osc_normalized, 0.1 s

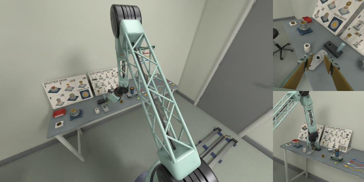R 825 115 69, 43 50 -75, 75 -66 0, 52. Base. Camera 56 168 776, 69 -39 -61, -49 -87 0

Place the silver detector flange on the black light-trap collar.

[0.020, 0.027, -0.047, 0.000, 0.000, 0.000, 0.41, 0.000, 0.000, 0.000]
